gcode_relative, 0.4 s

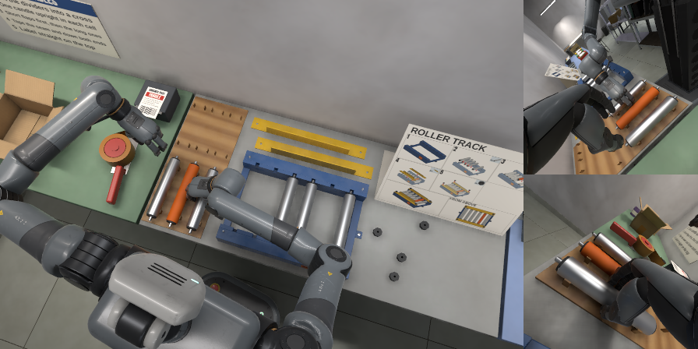R 367 210 26, 0 0 -100, -18 98 0, 31, tips 17 24 123, 26 72 124, 6 72 124, -13 40 63. L 400 382 209, 1 0 -100, 0 100 0, 43, tips 17 -17 124, 26 -76 125, 6 -76 125, -13 -40 66. Base. Camera 124 -143 1221, 32 17 -93, 46 -89 -1

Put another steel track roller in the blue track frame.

T1 G91 G1 X0.1 Y-0.8 Z11.6 A0.0 B0.0 C0.0 S16.1
T1 M100 (thumb) -0.2 1.5 -0.8
T1 M100 (index) -0.1 -1.9 -0.5
T1 M100 (middle) 0.0 -1.0 0.1
T1 M100 (ring) -0.1 0.0 -2.8
T2 G91 G1 X0.0 Y0.0 Z0.0 A0.0 B0.0 C0.0 S42.9
